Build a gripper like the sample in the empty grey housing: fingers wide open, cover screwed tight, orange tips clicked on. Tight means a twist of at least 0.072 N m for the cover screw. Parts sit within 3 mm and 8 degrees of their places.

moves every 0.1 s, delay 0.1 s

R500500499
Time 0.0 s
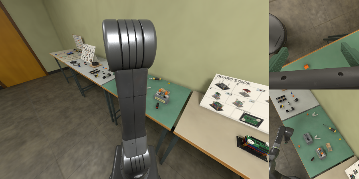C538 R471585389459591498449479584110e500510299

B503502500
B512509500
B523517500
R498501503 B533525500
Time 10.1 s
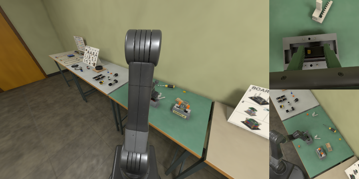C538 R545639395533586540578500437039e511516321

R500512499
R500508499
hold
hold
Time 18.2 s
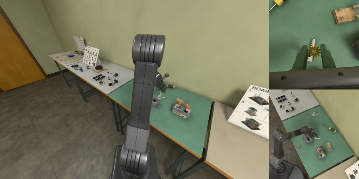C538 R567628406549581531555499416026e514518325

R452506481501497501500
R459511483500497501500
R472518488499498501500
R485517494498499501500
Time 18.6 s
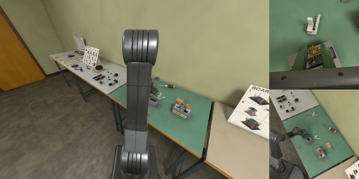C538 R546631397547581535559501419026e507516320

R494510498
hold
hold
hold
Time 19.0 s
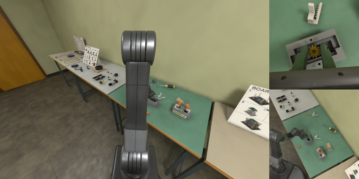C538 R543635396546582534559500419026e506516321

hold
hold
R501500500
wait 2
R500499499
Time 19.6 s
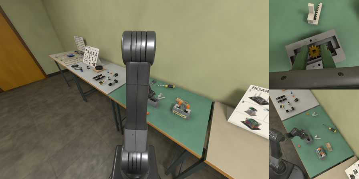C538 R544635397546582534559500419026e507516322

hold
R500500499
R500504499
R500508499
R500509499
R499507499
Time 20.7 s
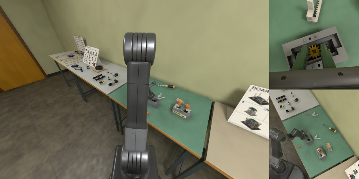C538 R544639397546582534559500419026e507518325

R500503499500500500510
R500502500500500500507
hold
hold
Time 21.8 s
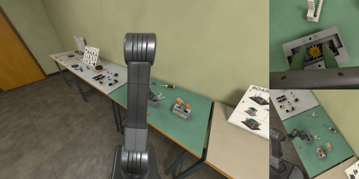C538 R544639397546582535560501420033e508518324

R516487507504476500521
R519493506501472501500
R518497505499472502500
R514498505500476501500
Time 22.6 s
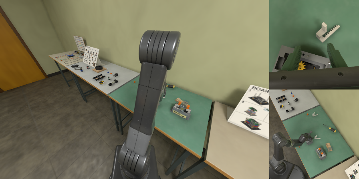C538 R555634402513580558596505471054e522516317

R518500504499473499500
R518501502496471498500
R516500501494473497500
R512500500494478496500
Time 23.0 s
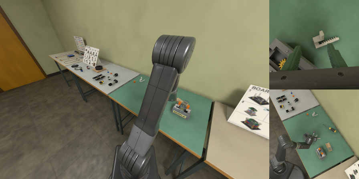C538 R562634404492581558600503509054e534519318

R508500499495484497500
R504499499498492498500
hold
R498499500500500500500
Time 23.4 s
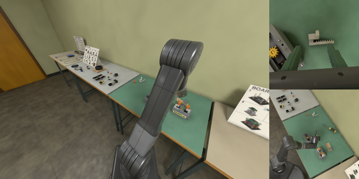C538 R567634404483586549595500533054e540522319

hold
hold
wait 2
R498499499
hold
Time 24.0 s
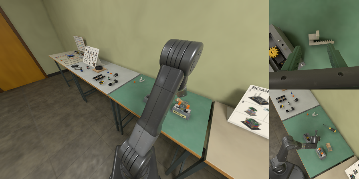C538 R567634404483586549595500533054e540522319

hold
R497506505
R495514510
R495519513
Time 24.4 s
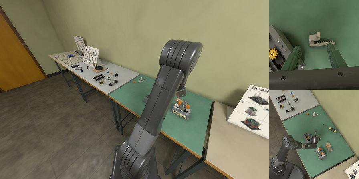C538 R566636406483586549594500533054e540522320

R495519513
R495516512
R496514510
R496512508
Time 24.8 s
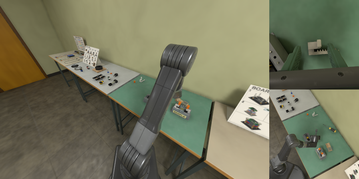C538 R564644411483586549594500533054e543527327

R496509506
R497504503
hold
R499499499
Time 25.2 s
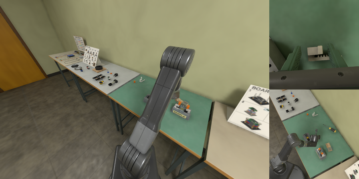C538 R563648414483586549595500533054e544530331

hold
R499499499500499500460
R499499499500499500460
R500499499500500500460
hold
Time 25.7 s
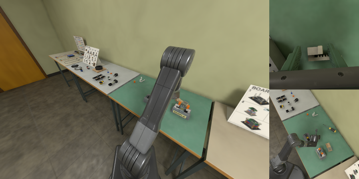C538 R563648413483586548594500533054e544530332

hold
R499499499500500500469
R499497499501501500500
R498488500503504500500
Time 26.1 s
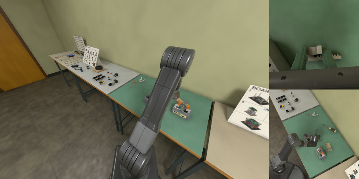C538 R563648413483586549594500533028e544530331

R497477500506508500500
R491472499508514500500
R486472498510518499500
R483472497510521499500
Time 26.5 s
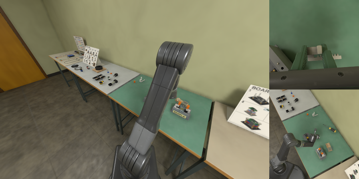C538 R561638414491580559598498518028e538525327

R476475491506527499500
R466479486500534500500
R458486482496537502500
R456493481495537503500
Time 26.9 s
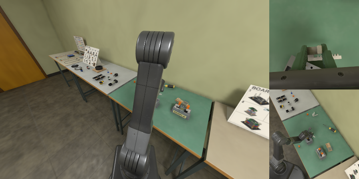C538 R547628409522578559595498467028e514515317

R464505484493531505500
R474516488491521508500
R485515493493511506500
R494506497497504502500
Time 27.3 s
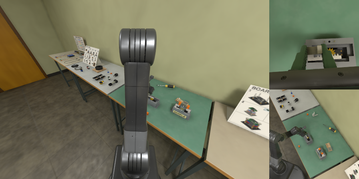C538 R536631403532585542579501439028e506515317

hold
R500499500
hold
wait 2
R501500500
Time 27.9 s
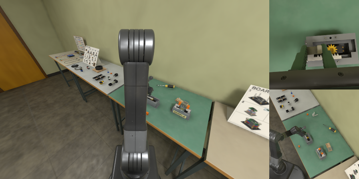C538 R535632403532585541578500438028e505515318

hold
hold
hold
R500503499
R499507499500500501500
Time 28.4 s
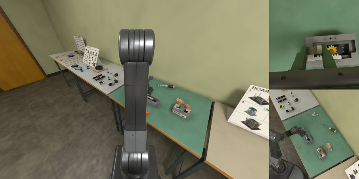C538 R535632403532585541578500438028e505515319

R499508499
R500506499
R500504499
hold
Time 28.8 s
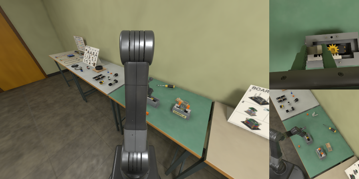C538 R535635403532586541578501438028e505516321

hold
R500500499
R500498499
R501497499
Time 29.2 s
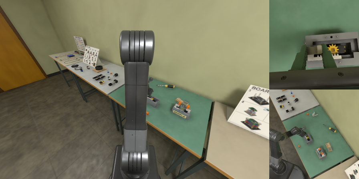C538 R535635403532586541578501438028e505516321

hold
hold
R500501499
R500503499
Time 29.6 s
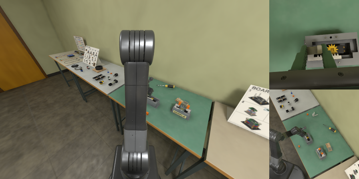C538 R535634403532586541578501438028e505516320

R500503499
R500502499
R500501500
hold
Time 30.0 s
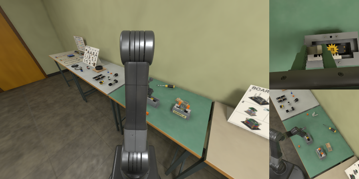C538 R535636403532586541578501438028e505516321

hold
R499502500
R499504500500500500511
hold
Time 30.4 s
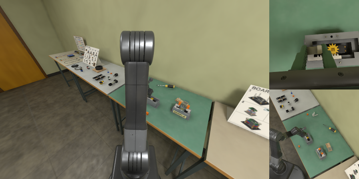C538 R535636403532586541578501438028e505516322

hold
hold
R500500499
hold
hold
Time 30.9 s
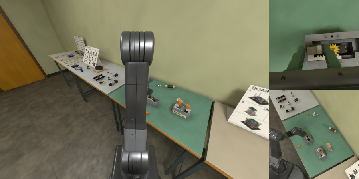C538 R535637403532586540578501438039e505517323

hold
R500483500
R500466501501500499500
R498456505502500499500
R496456514503501499503
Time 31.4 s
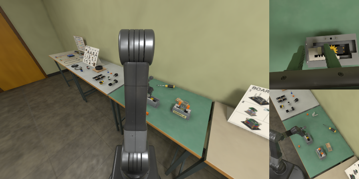C538 R535630403532585541578501438039e505515317

R492470531503501499500
R489489545501500498500
R487503552499500497500
R487509553499501497500
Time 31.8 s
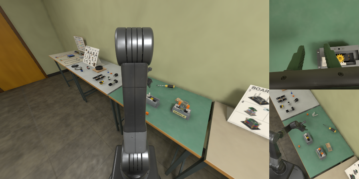C538 R532617416534583544578501437040e503515318

R487511551499502498500
R488513550500502498500
R488514550501502498500
R488514550501502498500
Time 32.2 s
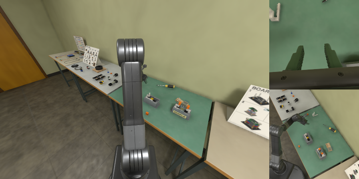C538 R526622439538583541576497435042e499525338

R488513549502503498500
R488513550503503498500
R488513550503503499500
R488513549504503499500
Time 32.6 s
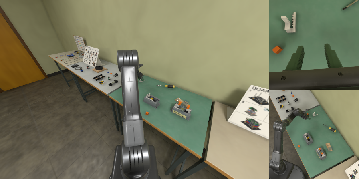C538 R521629461542581541573496432042e494539356

R489510544505502499500
R491506535505502499500
R495501519
R499499506
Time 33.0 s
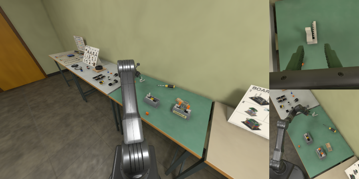C538 R516634480545578543570499429042e490556369

hold
hold
hold
hold
R501499498
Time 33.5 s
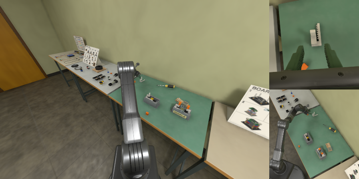C538 R516634482545578544570500429042e490557370

hold
hold
hold
R504507503
R508514508
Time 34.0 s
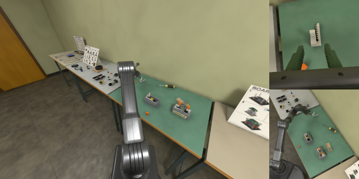C538 R516634482545578544570500429042e490557370

R510519510
R510519510
R510517509
R509514507501499500500
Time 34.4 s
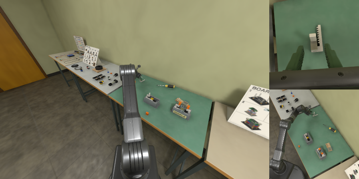C538 R520642487545578544570499429042e492564374

R507511506
R505510504
R503505502
R501500500
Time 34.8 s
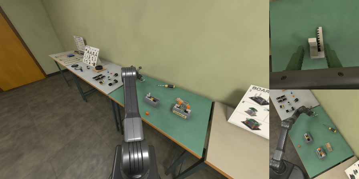C538 R523648489545578544571500429042e493569377

hold
hold
R500499499500500500460
R500499499500500500460
R500499499500500500460
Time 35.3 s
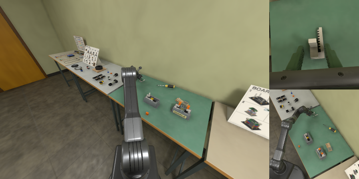C538 R523647490545577545571500429042e494570378

R501500499500500500461
hold
hold
R500498499
R501489497500498499500
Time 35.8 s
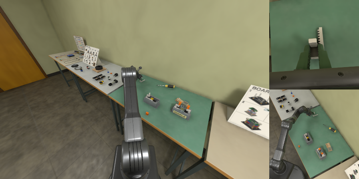C538 R523647490545577545571500429015e494570378

R502479494501495496500
R507471481501488491500
R512469468500481486500
R515472459500476486500
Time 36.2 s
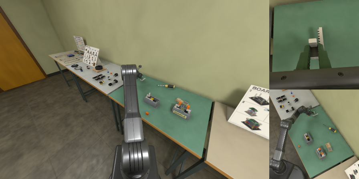C538 R524640486546574549577495436015e495561373

R515479456499474489500
R514484454498474492500
R513487453497475494500
R512490451497475497500
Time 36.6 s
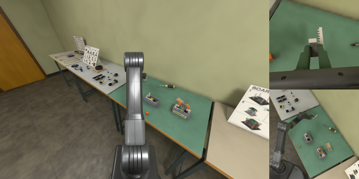C538 R531630468537567565593479469015e504539356

R512492450496474499500
R513493450497474500500
R513493450499475500500
R513495450500477500500
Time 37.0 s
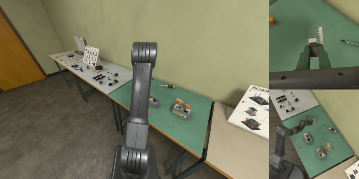C538 R536626447513569571597475507015e514526339

R513496450500479501500
R513497449498480503500
R514498448497481504500
R514500448495481504500
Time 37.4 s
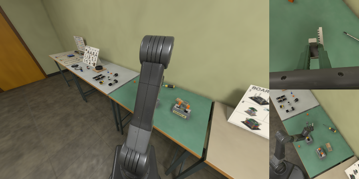C538 R541624425488570571590477538015e523519324

R514502448493481505500
R514505447491480505500
R514509449490480505500
R511516461490483505500
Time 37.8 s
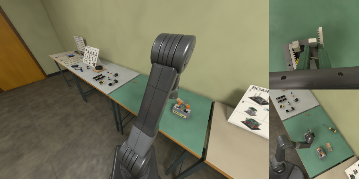C538 R546625402464574557576488564015e532518315

R507520475491488504500
R504513489495493502500
R502504497
hold
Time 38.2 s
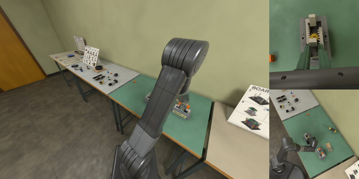C538 R549632389450577539562500578015e541521315

hold
hold
hold
R499500501
R498500501
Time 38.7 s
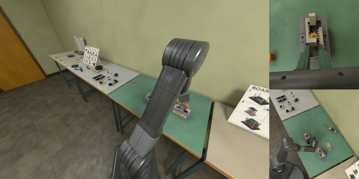C538 R550632390450577540562500578015e541521316

hold
R499499500
hold
R499500500
R499504499
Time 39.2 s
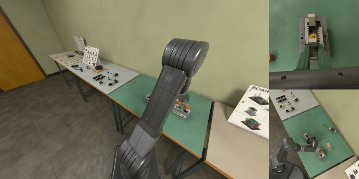C538 R550632390450577540563500578015e541521316

R499507498
R499507499
R499506499
R499504499
